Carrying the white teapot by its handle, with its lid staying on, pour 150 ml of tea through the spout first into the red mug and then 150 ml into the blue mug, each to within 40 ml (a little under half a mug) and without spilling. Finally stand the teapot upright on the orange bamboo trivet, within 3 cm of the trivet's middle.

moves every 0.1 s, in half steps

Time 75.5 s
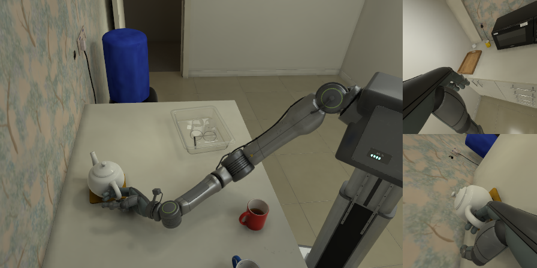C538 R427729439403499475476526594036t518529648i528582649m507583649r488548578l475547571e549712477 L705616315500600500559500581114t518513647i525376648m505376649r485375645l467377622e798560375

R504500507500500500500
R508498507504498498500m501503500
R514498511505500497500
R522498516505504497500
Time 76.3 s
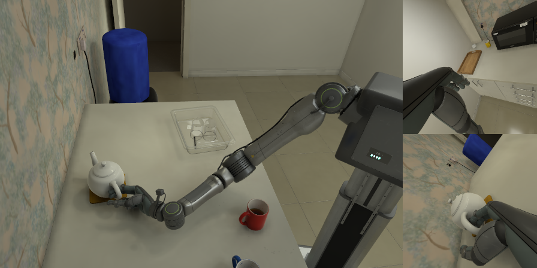C538 R431730443401501485486524596036t518529648i528582649m508584649r488548578l475547571e551714478 L705616315500600500559500581114t518513647i525376648m505376649r485375645l467377622e798560375

R528500528497518504500m500501501
R532500531
R532500531m500499500
R533500530501502502500m500498499
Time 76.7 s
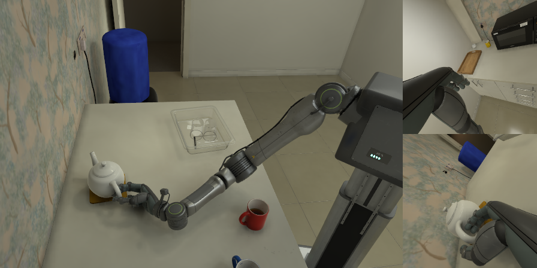C538 R436730448400500491491525597036t518529648i528582649m508584650r488548578l475547571e552715480 L705616315500600500559500581114t518513647i525376648m505376649r485375645l467377622e798561375

R533498526
R530498523
R524498517t500501500
R515498512
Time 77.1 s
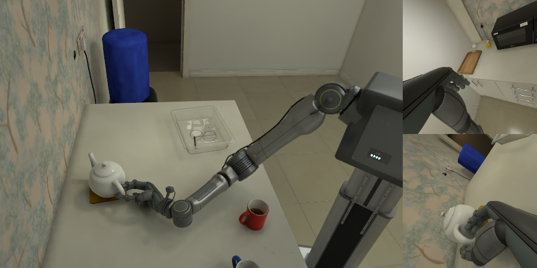C538 R440730451400499491491524597037t518528648i528582649m508583649r488548578l475547571e555718485 L705616315500600500559500581114t518513647i525376648m505376649r485375645l467377622e798561375

hold
hold
Rt500502500
Rt500503500
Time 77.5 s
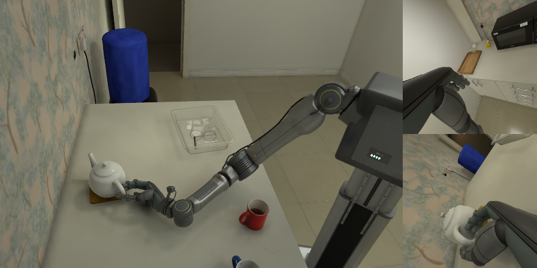C538 R441730452400499491491524597038t518527648i528582649m508583649r488548578l475547571e556719486 L705616315500600500559500581114t518513647i525376648m505376649r485375645l467377622e798560375

hold
R506498499t501501500i500503500m500502500
R513498495
R528494488t501499499i500503500m500503500
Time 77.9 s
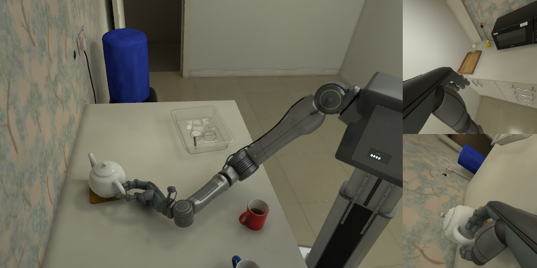C538 R441730451400499491491524597040t518527648i528585649m508585649r488548578l475547571e556719486 L705616315500600500559500581114t518513647i525376648m505376649r485375645l467377622e798560375

R545486479t500497499i500503500m500503500
R561472474t500497500i500502500
R569452472t500494500i500505500m500504500
R568434479t500497500i500503500
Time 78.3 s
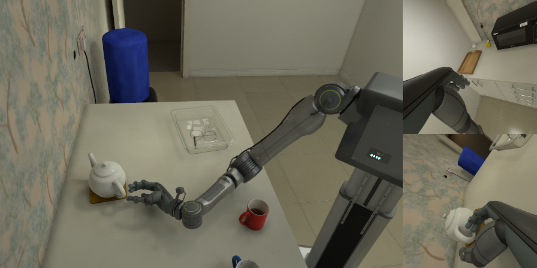C538 R450726447400500491491524597048t518523648i528589649m508589649r488548578l475547571e560722486 L705616315500600500559500581114t518513647i525376648m505376649r485375645l467377622e798560375

R563420486t500494500i500505500m500505500
R556412492t500498500i500501500m500502500
R548408493t500495500i500504500m500504500
R541414497t500498500i500502500m500502500
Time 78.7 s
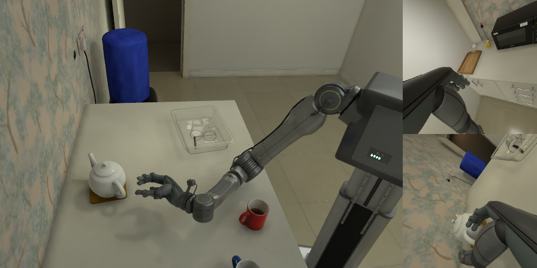C538 R459713445400500491491524597056t518519648i528593649m508593649r488548578l475547571e562723488 L705616315500600500559500581114t518513647i525376648m505376649r485375645l467377622e798560375

R533430499t500495500i500505500m500505500
R522450500t500494500i500506500m500506500
R513470500
hold
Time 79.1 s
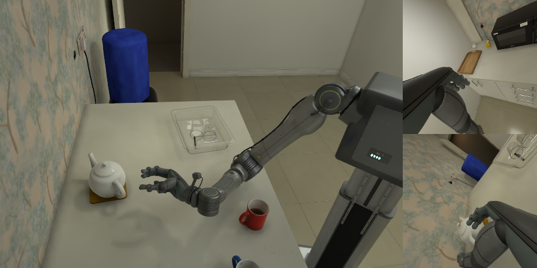C538 R462705445400500491491524597068t518513648i528599649m508599649r488548578l475547571e561723489 L705616315500600500559500581114t518513647i525376648m505376649r485375645l467377622e798560375

hold
hold
hold
hold
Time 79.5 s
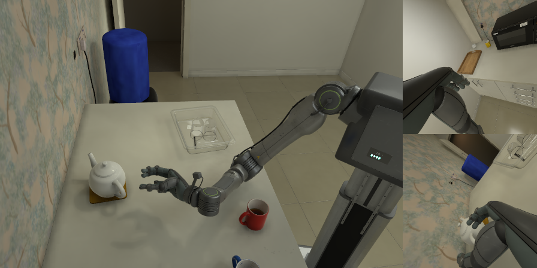C538 R462705445400499491491524597069t518512648i528599649m508599649r488548578l475547571e561723489 L705616315500600500559500581114t518513647i525376648m505376649r485375645l467377622e798560375

hold
R499500503
hold
hold
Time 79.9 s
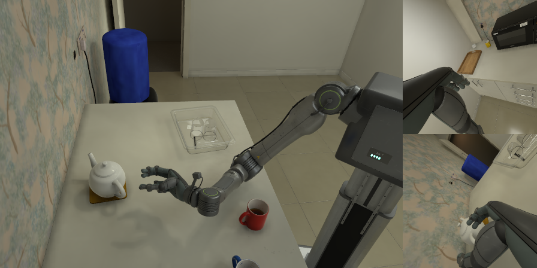C538 R462705445400499491491524597069t518512648i528599649m508599649r488548578l475547571e561723489 L705616315500600500559500581114t518513647i525376648m505376649r485375645l467377622e798560375

hold
hold
hold
hold
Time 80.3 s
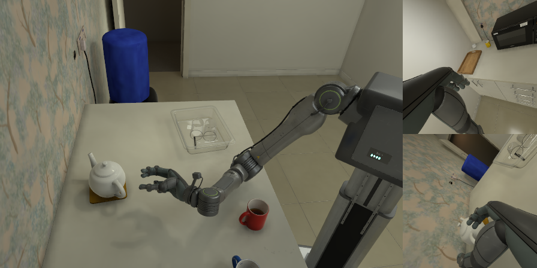C538 R462705445400499491491524597069t518512648i528599649m508599649r488548578l475547571e561723489 L705616315500600500559500581114t518513647i525376648m505376649r485375645l467377622e798560375

hold
hold
hold
hold
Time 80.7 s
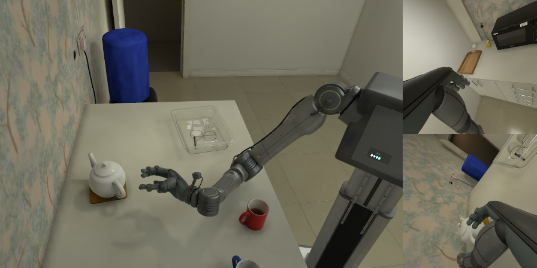C538 R462705445400499491491524597069t518512648i528599649m508599649r488548578l475547571e561723489 L705616315500600500559500581114t518513647i525376648m505376649r485375645l467377622e798560375

hold
hold
hold
hold
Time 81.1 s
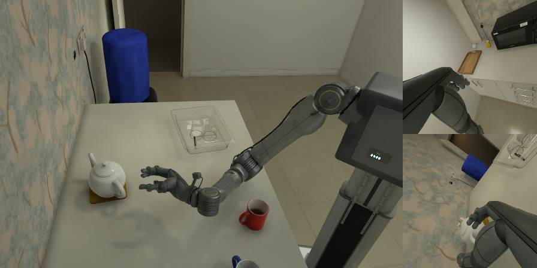C538 R462705445400499491491524597069t518512648i528599649m508599649r488548578l475547571e561723489 L705616315500600500559500581114t518513647i525376648m505376649r485375645l467377622e798560375

hold
hold
hold
hold
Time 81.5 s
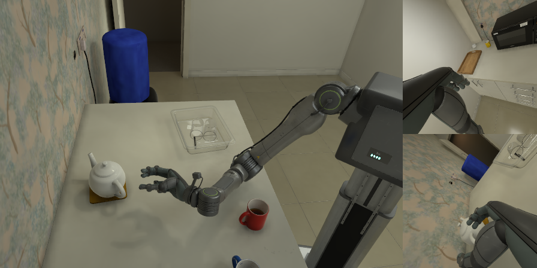C538 R462705445400499491491524597069t518512648i528599649m508599649r488548578l475547571e561723489 L705616315500600500559500581114t518513647i525376648m505376649r485375645l467377622e798560375

done
